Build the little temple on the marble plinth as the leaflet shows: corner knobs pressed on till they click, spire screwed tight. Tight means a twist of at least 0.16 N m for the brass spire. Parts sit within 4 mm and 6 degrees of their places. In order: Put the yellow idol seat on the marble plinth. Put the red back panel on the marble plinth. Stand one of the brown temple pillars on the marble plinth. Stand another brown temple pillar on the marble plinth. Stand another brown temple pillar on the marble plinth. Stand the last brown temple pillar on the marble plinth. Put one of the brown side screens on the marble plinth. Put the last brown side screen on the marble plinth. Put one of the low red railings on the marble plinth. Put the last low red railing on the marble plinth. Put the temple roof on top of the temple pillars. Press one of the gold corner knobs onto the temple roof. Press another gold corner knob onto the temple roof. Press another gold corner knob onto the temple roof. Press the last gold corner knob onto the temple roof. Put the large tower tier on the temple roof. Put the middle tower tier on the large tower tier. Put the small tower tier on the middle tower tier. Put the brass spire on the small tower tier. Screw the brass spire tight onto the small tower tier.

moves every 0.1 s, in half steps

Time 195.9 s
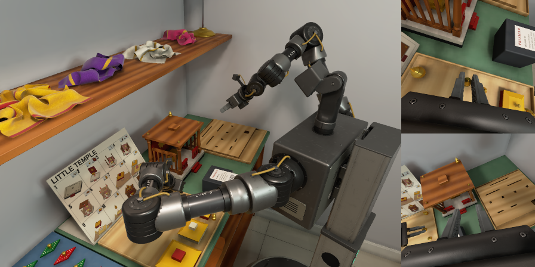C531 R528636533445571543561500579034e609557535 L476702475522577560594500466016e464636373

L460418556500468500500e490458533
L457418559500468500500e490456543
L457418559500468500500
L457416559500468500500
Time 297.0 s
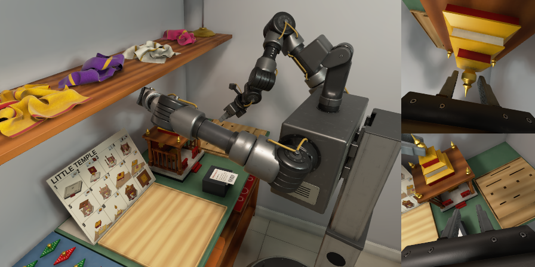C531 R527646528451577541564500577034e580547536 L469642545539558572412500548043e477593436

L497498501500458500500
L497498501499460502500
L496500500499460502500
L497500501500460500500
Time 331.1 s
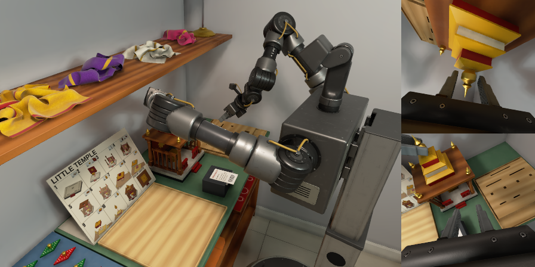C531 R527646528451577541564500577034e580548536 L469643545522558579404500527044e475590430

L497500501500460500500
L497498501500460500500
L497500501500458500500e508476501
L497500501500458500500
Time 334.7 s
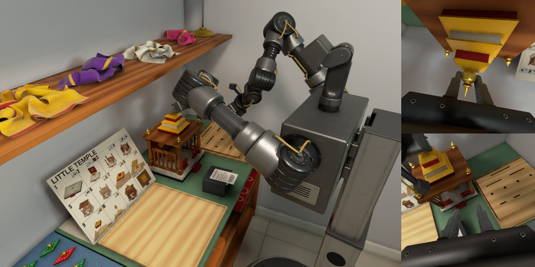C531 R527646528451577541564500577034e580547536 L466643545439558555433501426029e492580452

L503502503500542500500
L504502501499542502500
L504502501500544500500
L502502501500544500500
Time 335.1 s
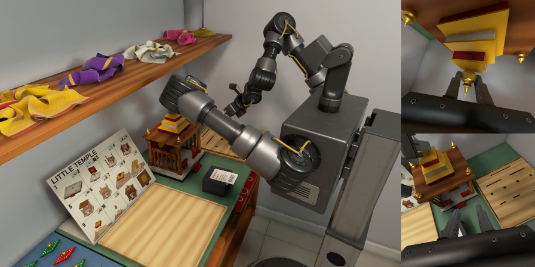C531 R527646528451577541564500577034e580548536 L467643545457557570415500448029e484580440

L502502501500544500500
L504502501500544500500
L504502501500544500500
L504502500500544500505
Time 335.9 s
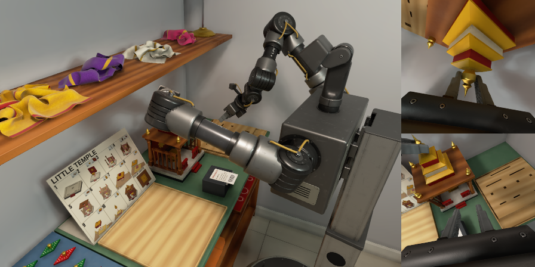C531 R527646528451577541564500577034e580548536 L468643545503557582400500504029e475587427

L504502501500544500500
L504502501500542500500
L503502499499542502500
L503502499499542502500
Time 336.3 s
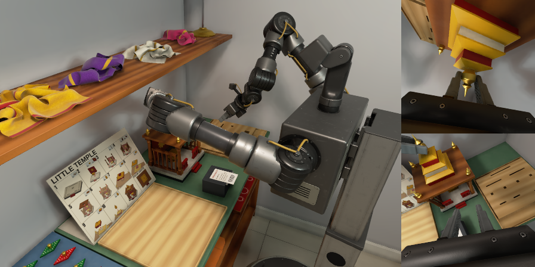C531 R527646528451577541564500577034e580548536 L469643545525557578405500530029e475591431

L504502500500544500500
L504502500500542500500
L504502500499538502500
L503502499499530502500
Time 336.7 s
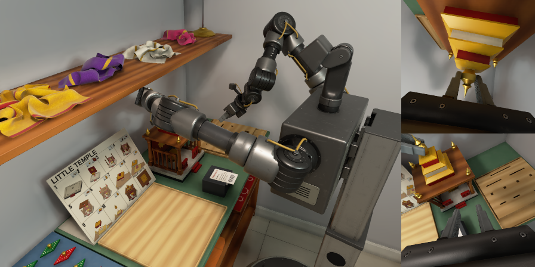C531 R527646528451577541564500577034e580548535 L469643545548557566419500559030e479597441

L502502501499518502500
hold
L502502501500502500500
hold
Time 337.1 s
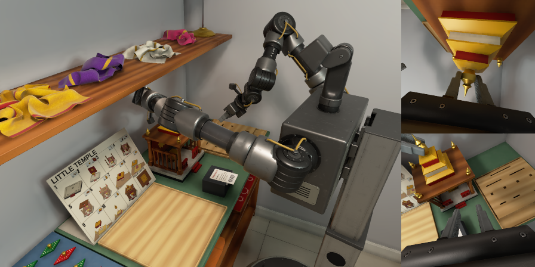C531 R527646528451577541564500577034e580548536 L469643545553558562424500565029e481599445

hold
hold
L502500501498500499514
L502500501
L503500503500492500500
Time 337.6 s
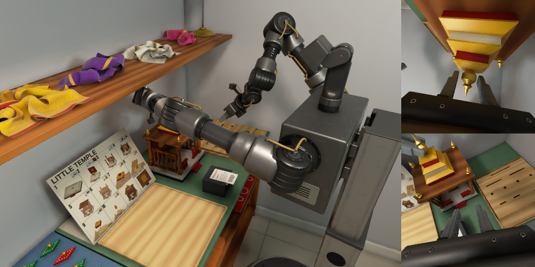C531 R527646528451577541564500577034e580548536 L470643545553558562424500565041e481599446

L504498506500480500500
L501496503500470500500
L498496499500464500500
L496498499500460500500
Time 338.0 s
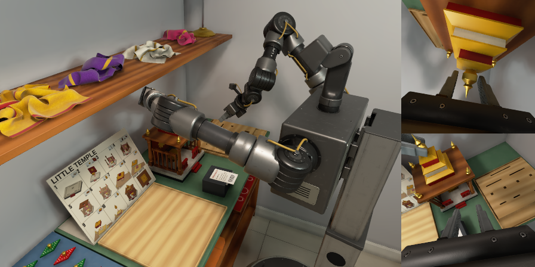C531 R527646528451577541564500577034e580548536 L470643546538558572411500546043e477594437

L497498501500458500500
L497500501500458500500e492472465
L497498501500458500500
L496500500499460502500
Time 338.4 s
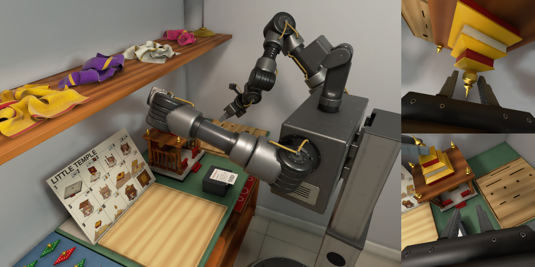C531 R527646528451577541564500577034e580548536 L469643546518558580402501522043e475589430

L496500500499460502500
L496500500500458500500
L497498501500460500500
L498498499500466500500
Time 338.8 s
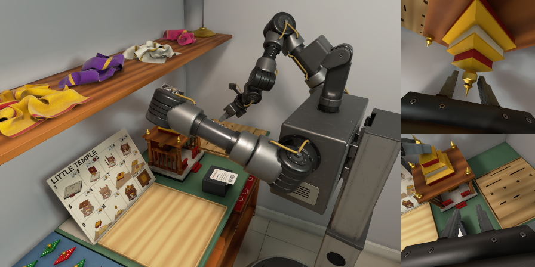C531 R527646528451577541564500577034e580548536 L468643546492558581401500490043e476585429

L498500499500474500500
L498500499500484500500
hold
hold
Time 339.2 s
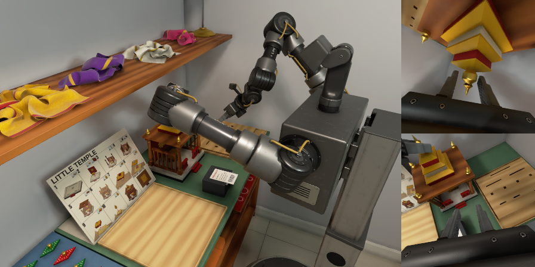C531 R527646528451577541564500577034e580548536 L468643546484558580402501480043e477584430

hold
L499500502499500502460
L497502503499500502460
L497502501500500500461
L500502500500504500500
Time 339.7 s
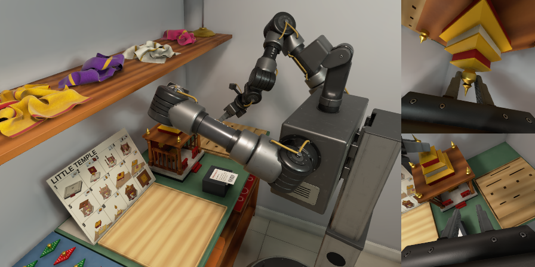C531 R527646528451577541564500577034e580548536 L468643546483558580402500480030e477584430

L502502501500516500500
L502504501500530500500
L503504499500540500500
L503504499500544500500
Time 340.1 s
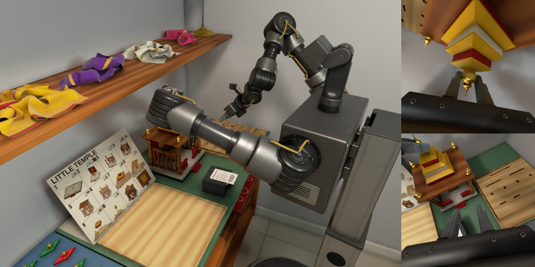C531 R527646528451577541564500577034e580548536 L468643546494558581400500493030e475586429

L503504499500544500500
L504504500500544500500
L504504500500542500500
L503504499499538502500
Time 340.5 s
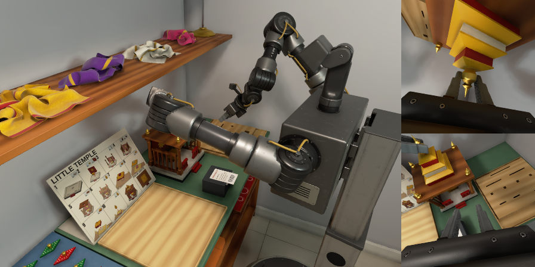C531 R527646528451577541564500577034e580548536 L469643546521557579403500525029e475590430

L501504496499528502500
hold
hold
hold
L502502501
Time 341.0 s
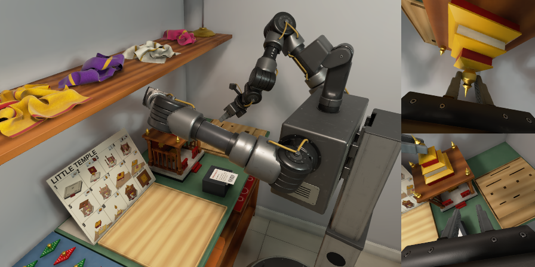C531 R527646528451577541564500577034e580548536 L469643546529558577406499535029e475592432

L502502501498502499500
L500500500498490499500
L498500499500478500500
L500500500500480500500
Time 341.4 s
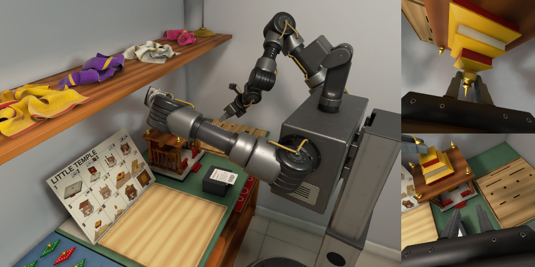C531 R527646528451577541564500577034e580548536 L469643546525558578405500530029e475590431

hold
L500500500
hold
hold
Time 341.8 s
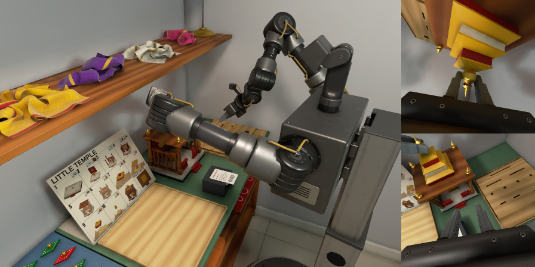C531 R527646528451577541564500577034e580548536 L469643546520558579403499524029e475590430

hold
L500500500500500500527
hold
hold
hold
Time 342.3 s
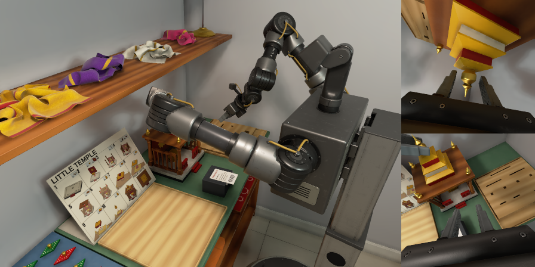C531 R527646528451577541564500577034e580548536 L469643546520558579403499524056e475590430

hold
hold
L499498487
L492496465e490486464
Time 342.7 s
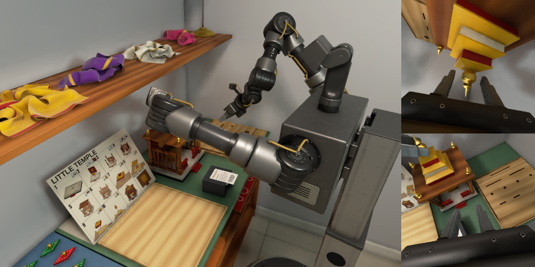C531 R527646528451577541564500577034e580548536 L469643545520558579403499524056e475590429

L489494443e484482445
L497494433e483482436
L513496424
L537494418
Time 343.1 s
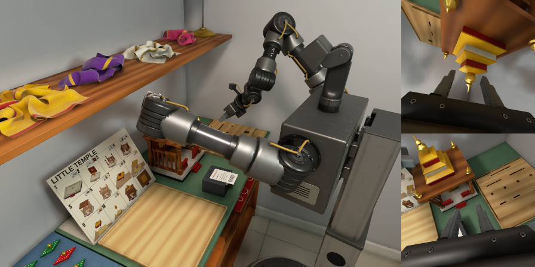C531 R527646528451577541564500577034e580548536 L468642532519558579403499524056e471586416

L553494409
L561492403
L558494406e499480410
L551496421
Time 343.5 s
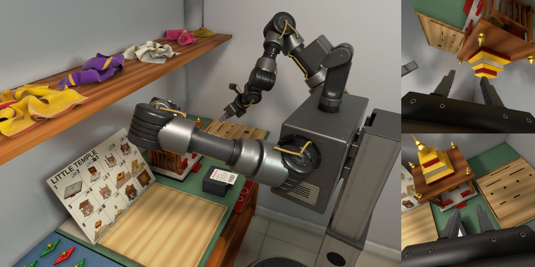C531 R527646528451577541564500577034e580548536 L481640511519557580403499524056e470582397

L535498447
L517500478
hold
hold
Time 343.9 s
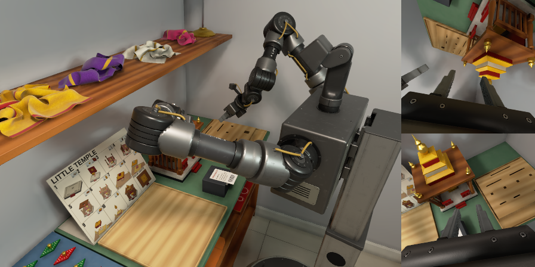C531 R527646528451577541564500577034e580548536 L484640506519558579403499524056e470581390

L500500500
hold
hold
hold
L498498499
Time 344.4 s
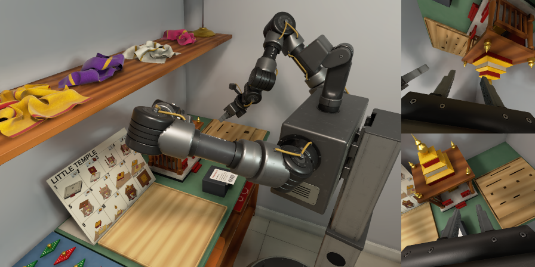C531 R527646528451577541564500577034e580548536 L484640506520558579403500524056e470581390

hold
hold
hold
hold
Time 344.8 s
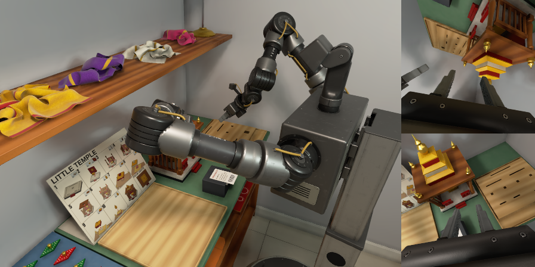C531 R527646528451577541564500577034e580548536 L484640506520558579403500524056e470581390

hold
hold
hold
hold
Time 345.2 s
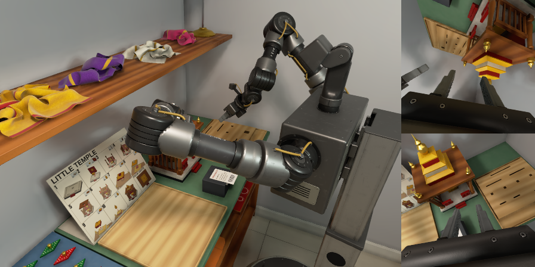C531 R527646528451577541564500577034e580548536 L484640506520558579403500524056e470581390

done
